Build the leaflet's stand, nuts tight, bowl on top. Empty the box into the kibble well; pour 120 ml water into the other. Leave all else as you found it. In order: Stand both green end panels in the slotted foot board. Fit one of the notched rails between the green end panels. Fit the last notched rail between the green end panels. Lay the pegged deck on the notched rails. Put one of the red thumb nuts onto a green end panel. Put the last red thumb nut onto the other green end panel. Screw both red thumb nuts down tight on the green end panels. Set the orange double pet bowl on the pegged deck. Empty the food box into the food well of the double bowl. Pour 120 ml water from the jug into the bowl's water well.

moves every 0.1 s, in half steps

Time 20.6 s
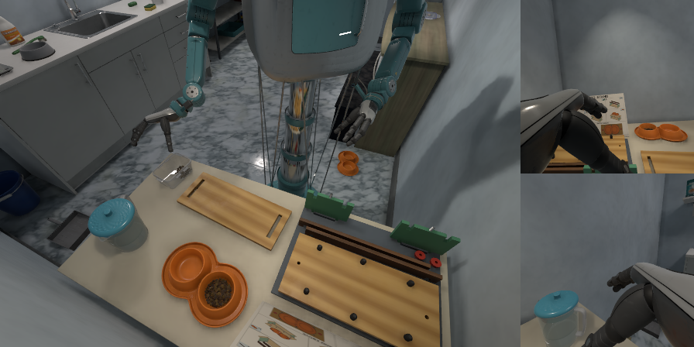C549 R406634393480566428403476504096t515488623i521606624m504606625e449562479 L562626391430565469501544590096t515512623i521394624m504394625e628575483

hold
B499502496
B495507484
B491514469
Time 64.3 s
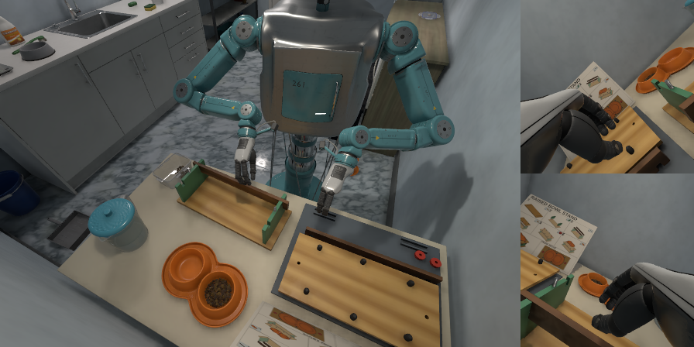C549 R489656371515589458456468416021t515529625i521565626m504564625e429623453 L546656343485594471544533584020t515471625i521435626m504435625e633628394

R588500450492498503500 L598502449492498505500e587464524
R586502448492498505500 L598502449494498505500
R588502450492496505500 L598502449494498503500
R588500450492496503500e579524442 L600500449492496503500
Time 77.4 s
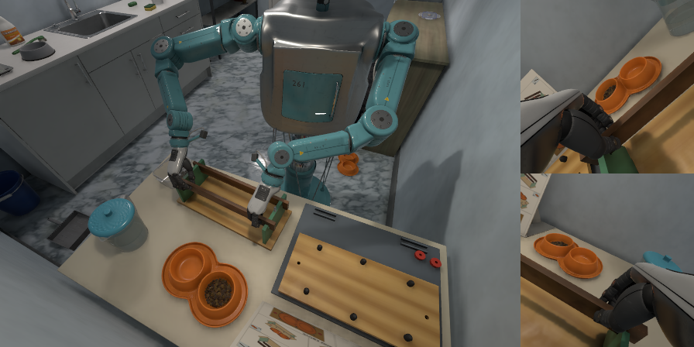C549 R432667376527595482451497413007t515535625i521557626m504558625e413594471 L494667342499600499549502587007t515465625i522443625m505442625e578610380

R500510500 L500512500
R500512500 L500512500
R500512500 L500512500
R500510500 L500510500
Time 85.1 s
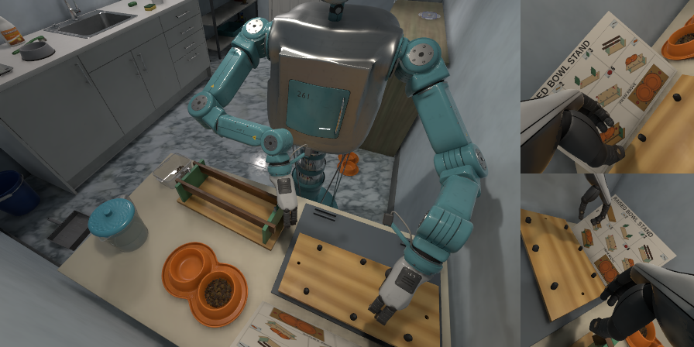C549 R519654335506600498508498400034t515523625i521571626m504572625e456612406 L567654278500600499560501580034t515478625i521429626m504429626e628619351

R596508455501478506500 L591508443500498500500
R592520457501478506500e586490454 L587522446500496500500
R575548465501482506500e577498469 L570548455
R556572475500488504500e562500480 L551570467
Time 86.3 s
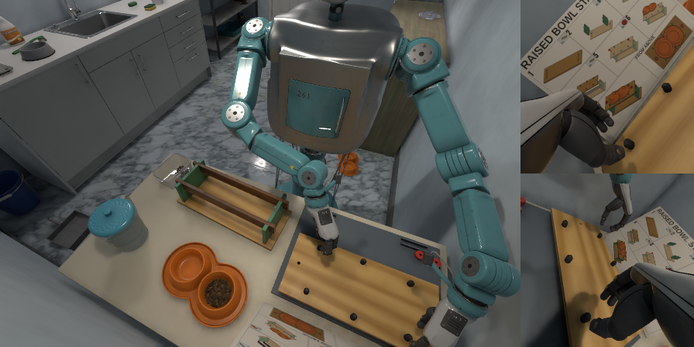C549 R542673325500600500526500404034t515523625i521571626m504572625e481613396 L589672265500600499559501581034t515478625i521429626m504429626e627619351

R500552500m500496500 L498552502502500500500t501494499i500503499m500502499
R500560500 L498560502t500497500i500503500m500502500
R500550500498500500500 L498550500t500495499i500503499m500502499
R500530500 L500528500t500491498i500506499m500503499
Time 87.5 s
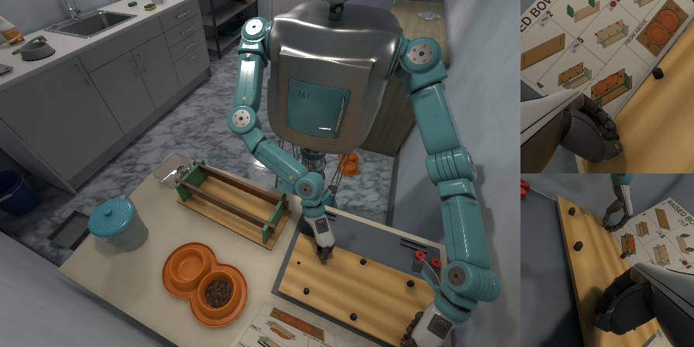C549 R542685325500600500527499404014t515532625i521560626m504562626e485618398 L588685265500600500559500581017t515469624i521438626m504437625e622621351

Rt500504500i500497500m500494500 Lt500497500i500505500
Rt500501500i500499499m500495500 Lt500497500i500506500m500505500
Rt500500499m500495500 Lt500496500i500501500m500505500
Rm500495500 Lt500501500m500505500
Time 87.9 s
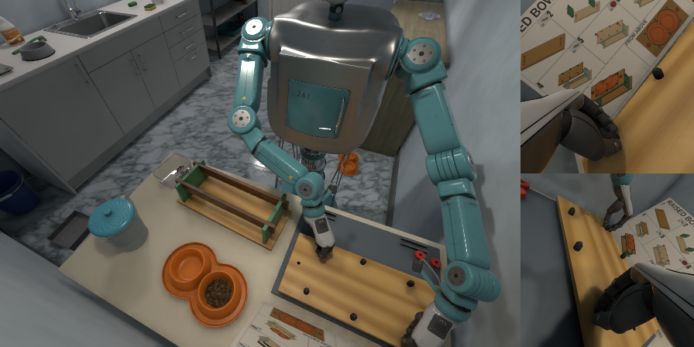C549 R542685325500600500527499404010t515532625i521559626m504555626e485618398 L588685265500600500559500581010t515467625i521442626m504442626e622621351

Rt500507498i500496499m500499499 Lt500496499i500505498m500501499
Rt501515496i499491497m501498498 Lt501488496i499511496m500502498
Rt502518495i499489497m501497498 Lt501484495i499512496m500503498
Ri499489496
Ri499488496m500496498 Lm500504498
hold
Rt502516494m500495497 Lt502485495i499511496
Rt502517494i499487495 Lt502484495
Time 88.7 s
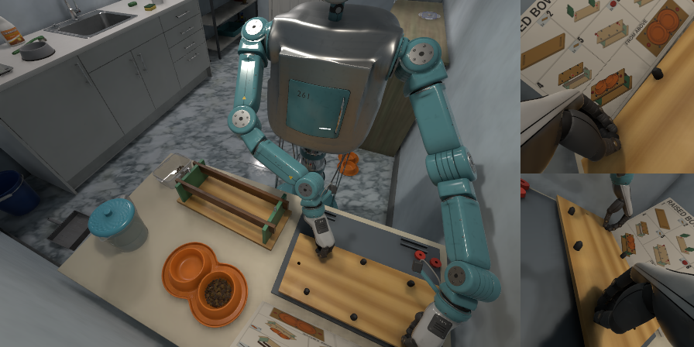C549 R542685325500600499527499404007t515535624i521559626m504554625e485619398 L588685265500600500559500581008t515466624i521444625m504443625e622621351

R500494500 L500494500
R500466500t502518494 L500468500t502483494i499511496
R500432500t502519493i498486494 L500432498i499513495m500505497
R500404500t502521493i498484494e472456483 L500402500t503481493i499514494m500506497
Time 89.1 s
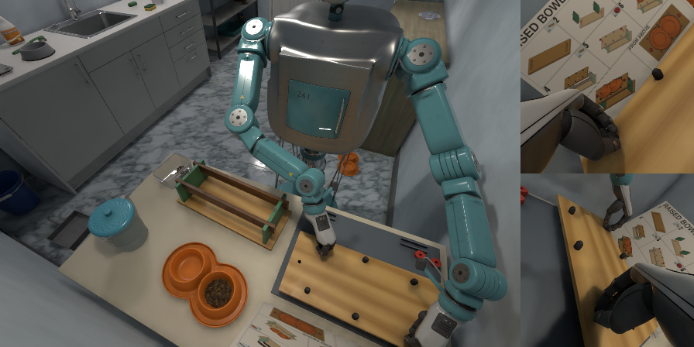C549 R542678325501600499527499404006t515535624i522559626m504554624e482616397 L588678265500600500559500581007t515465624i521444626m504443625e625620351

R498392502m500495498e472448481 L498390502t503481493
R491390509e464448485 L489388507
R478398518i499483493e455456494 L476396518t503481493i498512495
R453424538e435470510 L451424537500502500500
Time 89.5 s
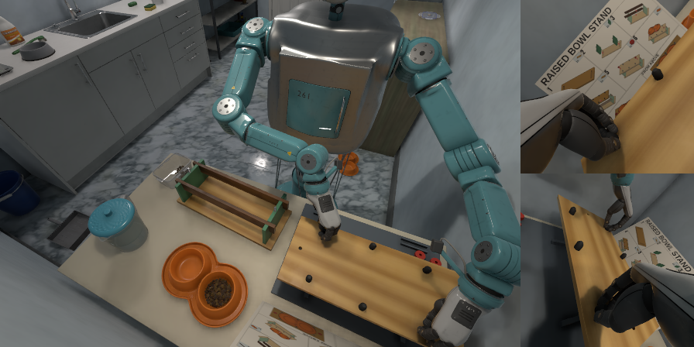C549 R540656327500600499527499404006t515535624i521559626m503553625e474606395 L586656267500600500559500581006t515465624i522445625m503443625e631615350

R433454556502502500500e416484528 L429454553
R418478566e410496545 L415480562500502500500
R416492568500502500500e411500555 L412492566500502500500
R416498570500502500500e415500562 L412498566500502500500
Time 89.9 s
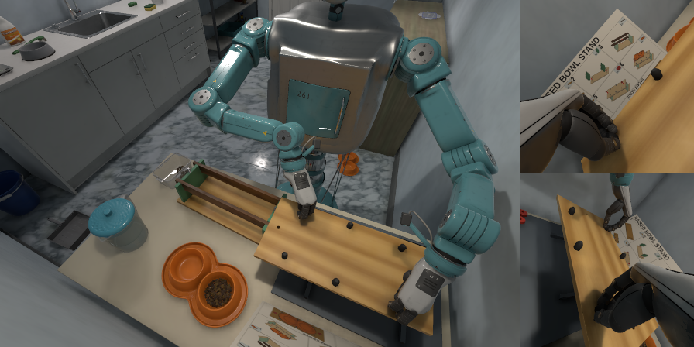C549 R524650340501600499526499403006t515536624i522559626m503553625e455604403 L569650279500600500560500580006t514465624i521445625m503443625e630617351

R416500570502502500500e420498568 L412500566
R416498570502502500500e424494573 L412498566500502500500
R418498570e429490579 L412498566500504500500
R418498568502502502500e434486587 L412498566
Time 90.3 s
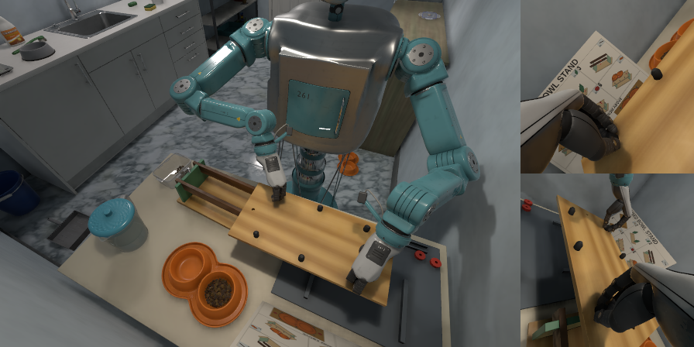C549 R506650354501600499525499403006t515536624i522559626m503553625e438604420 L550650293501600500561500579006t515465624i521445625m503443625e623622351

R416498568e440482592 L412498566
R416498570500502500500e447478599 L412498566500502500500
R418498570500502500500e452474607 L412498566
R418498568e460468610 L412496566500504500500
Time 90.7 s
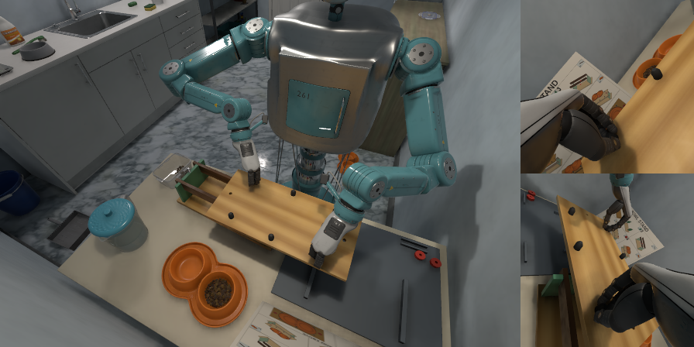C549 R488650369500600499523499403006t515536624i522559626m503553625e426599441 L531650307501600500562500579006t515465624i521445625m503443625e610626352

R416498568502502500500e470462613 L412498566
R416498570e481460616 L412498566m501507497
R416498570500502500500e493456615 L412498566500502502500
R418498570500504500500e502454612 L414498566
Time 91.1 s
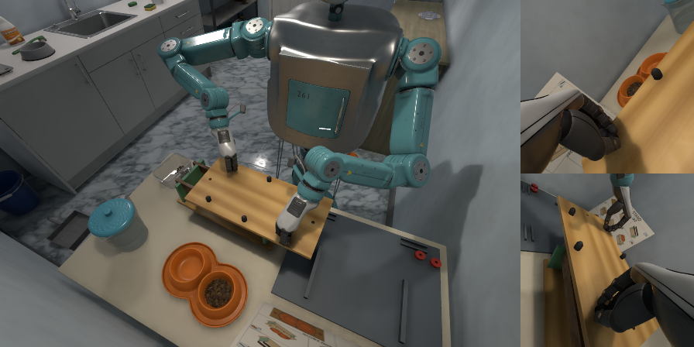C549 R470650384501600499522499402006t515535625i522559626m503553625e422591467 L512650322500600500563500577006t515465624i521445625m503443625e594628354

R418498568 L414496564500502500500
R418498568 L414498564500504500500
R422502564 L419500562
R440514548502502502500 L440514548
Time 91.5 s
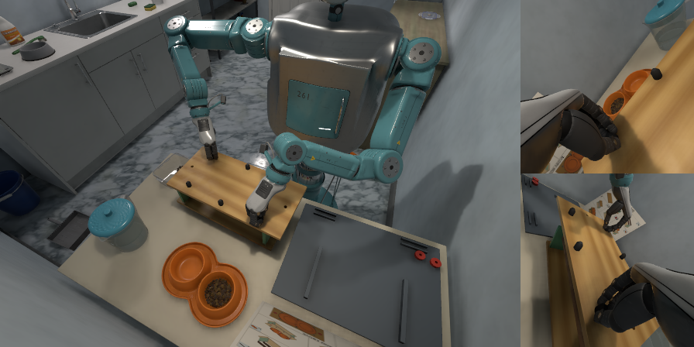C549 R452650398501600499520499402006t515536625i522559626m503553625e425581488 L493650335500600500565500576006t516465624i521445625m503443625e578627359

R463524532 L463524530e473500517
R483518514 L483520514
hold
R500500502t502520492m501497498
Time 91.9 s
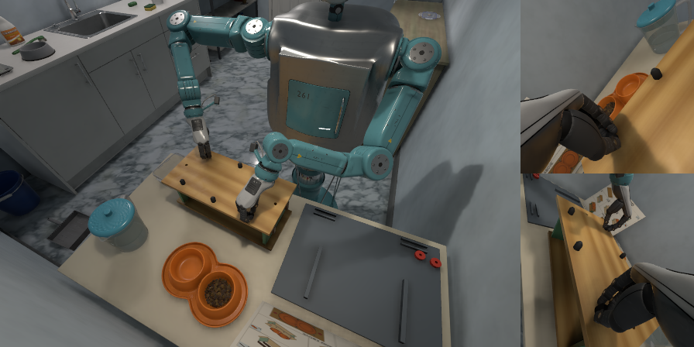C549 R447654402500600500520500402006t515536625i522559626m503553625e427580492 L488654339500600500565500576006t516465624i521445625m503443625e574627362

hold
hold
R502502502498502500500 L500500500
R502506502 L500504500498502500500
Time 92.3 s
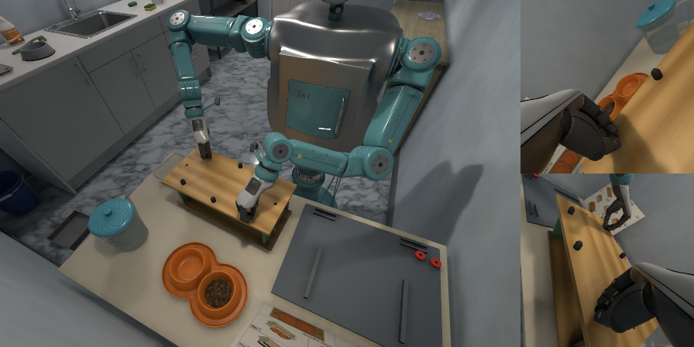C549 R447654403500600499519499402006t515536624i522559626m504554624e427580492 L488655339500600500565500576006t516465624i521445625m503443625e574627362

R502508504 L500506502t501481493m501508496
R502508504498500500500 L500506502
R502510502 L500508500
R500510500 L500508500
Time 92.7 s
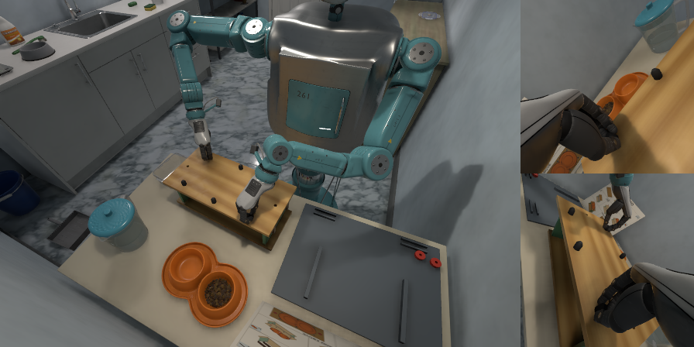C549 R447657403500600498519498402006t515536624i522559626m504554624e427580492 L488657339500600499566501576006t515465624i521445625m503443625e575628362

R500510500i498482493 L500508500
R502508500 L500508500
R502508502 L500510500
R500510500 L500510502
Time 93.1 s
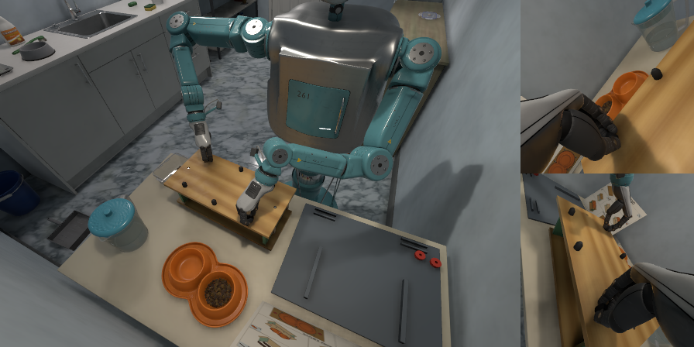C549 R448659403500600498519498402006t515536624i521559626m504554624e426581491 L488659339500600499566501575006t515465624i521445625m503443625e575629363

R500510500 L502508502
R500508500 L502508500
R500508500 L500508500
R500510500 L500510500
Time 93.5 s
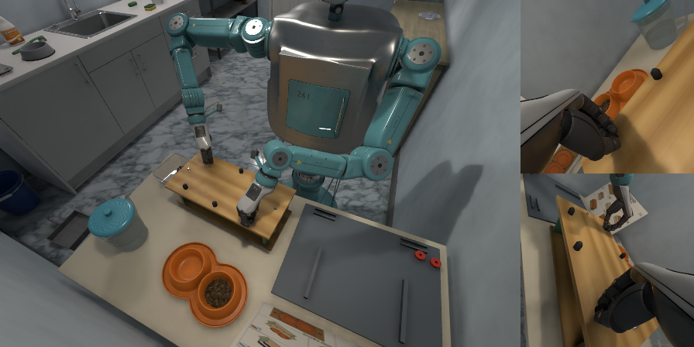C549 R447662403500600498519498402006t515536624i521559626m504554624e426581490 L488661340500600499566501576006t515465624i521445625m503443625e576630364

R500506502 L500506500
R500504502
L500504500500500500500
R500498500 L500498500
hold
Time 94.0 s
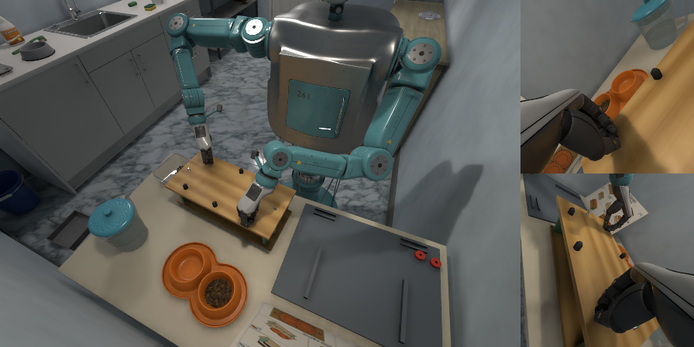C549 R447662403500600498519498402006t515535624i521559626m504554624e426582490 L488662340500600499566501575006t515465624i521445625m503443625e576630364

Lt500481493
Ri499482492m500497499
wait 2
R500498502t502518494i500484494 Lt500483493i499510496
Rt501508498i501493498m500499500 Lt500492498i500505499m501503499
Rt500499500i500500501m501500500 Lt500501500i500499500m500499500
Rt500499500i499501500m500501500 L502496500
R500496500t500498500i499501500m500502500 Lt500501500i500498500m500499500
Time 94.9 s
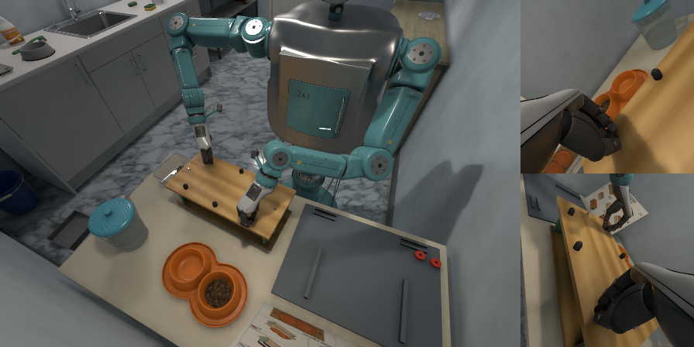C549 R447662403500600498519498402010t514534625i520562627m504555625e426581490 L488661340500600499566501575010t515467624i521443625m503441625e576630364

R500494500t500498500i499501499m500503500 L500494500t500502500i500498500m500498500
R500478500t500496500i500503499m500504500 L500478500t500503500i500496500m500496500
R500460500t500492500i500508499m500511500 L500460502t500510500i500488500m500490500
R500448500t501487500i501513499m500516500 L500448502t500514500i500484500m500486500
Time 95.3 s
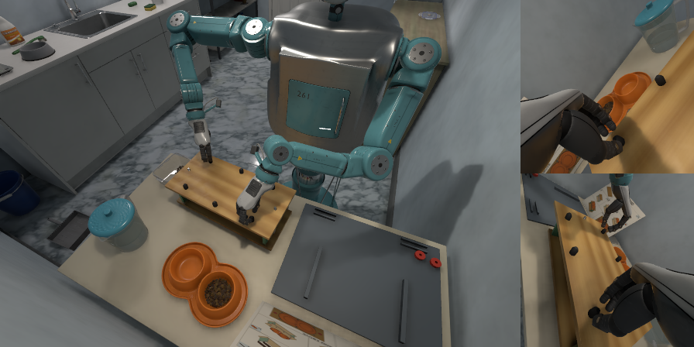C549 R447656403500600498519498402022t514528625i520567626m503563625e427580492 L488655340500600499566501576024t515473624i521435626m503434625e575629363

R500446500t501488500i501512500m500516501 L500446500t500512500i500486500m501487500
R500464502i501507500m500510500 L500464500
hold
Rm501502500
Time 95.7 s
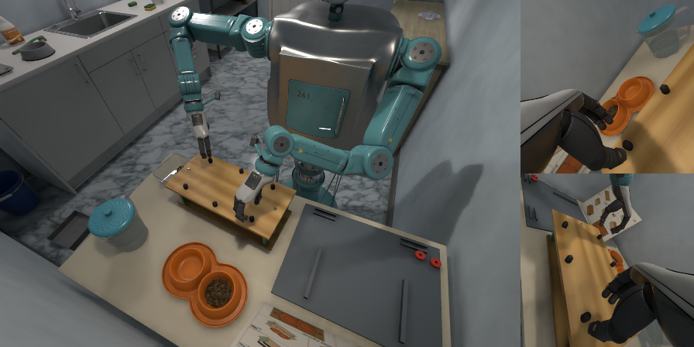C549 R448649403500600498519498402044t515518625i521576625m504576625e428578494 L488649340500600499566501575044t515482624i521424626m504423625e573626361

hold
B500500501
B499503507
B498507519
B496512532
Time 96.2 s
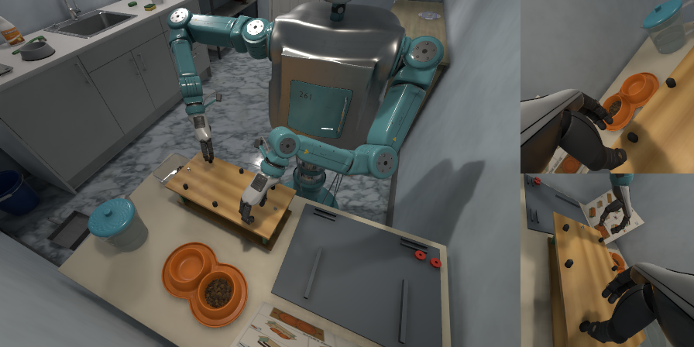C549 R451650399500600498523498403044t515518625i521576625m504577625e428578490 L494649337500600499563501578044t515483624i521424626m504423625e577626362

B495517544
B493521555
B492523563
B491525569
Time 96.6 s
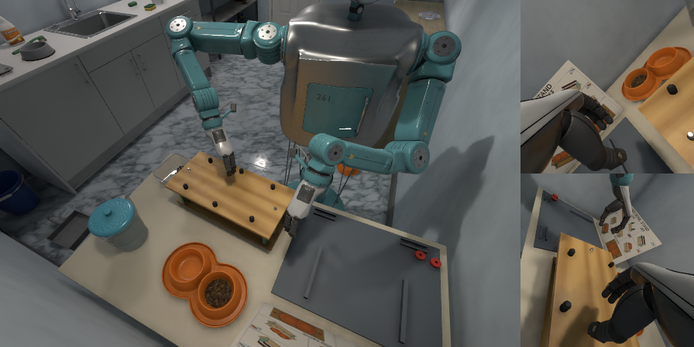C549 R472650380501600498539498408044t515518625i521576625m504577625e432578468 L525649327500600499548501588044t515483624i521424626m504423625e600626365

B491527572
B491527573
B491526571
B491524566
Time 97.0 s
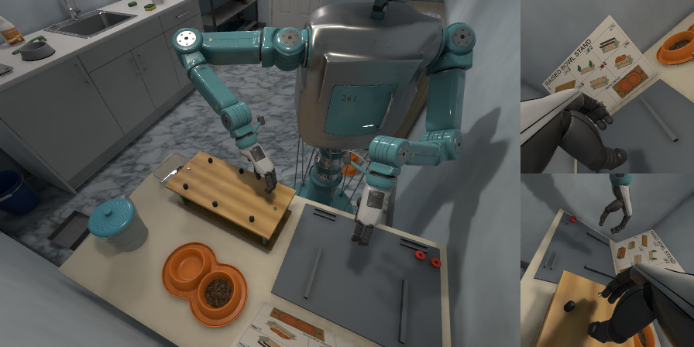C549 R502650362501600499559498419044t515518625i521576625m504577625e444578439 L566649322500600499527501596044t515483624i521424626m504423625e631626376

R498500500 B492522559
B494518550
B496514539
B497510527
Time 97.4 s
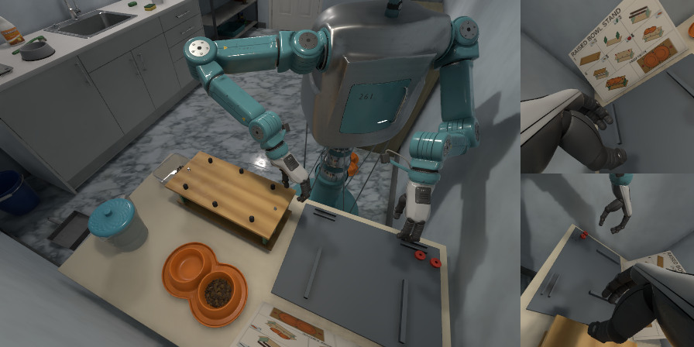C549 R523650355501600499570498428044t515518625i521576625m504577625e456578421 L592649324500600499513501599044t515483624i521424626m504423625e650626388

B498505513
hold
hold
L498500498
